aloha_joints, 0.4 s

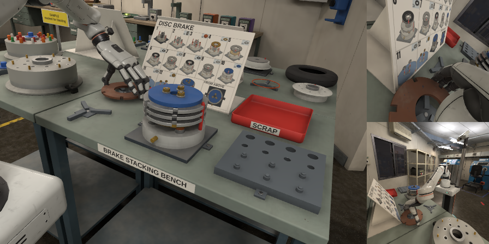R joints -18 65 47 -67 104 88, 768 88 892, -1 -2 -100, -8 -100 2, 136, tips 21 -25 169, 30 162 168, 6 160 171, -18 158 168, -39 148 145. Torso joints 562. Base. Camera -93 -377 1264, 86 22 -46, 28 -96 7
[-0.313, 1.135, 0.812, -1.176, 1.817, 1.533, 1.00, 0.021, -0.025, 0.169, 0.030, 0.162, 0.168, 0.006, 0.160, 0.171, -0.018, 0.158, 0.168, -0.039, 0.148, 0.145, 0.562, 0.000, 0.000, 0.000]

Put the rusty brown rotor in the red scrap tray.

[-0.312, 1.120, 0.813, -1.183, 1.838, 1.518, 1.00, 0.023, 0.016, 0.176, 0.029, 0.138, 0.176, 0.006, 0.146, 0.174, -0.018, 0.151, 0.171, -0.040, 0.153, 0.142, 0.562, 0.000, 0.000, 0.000]
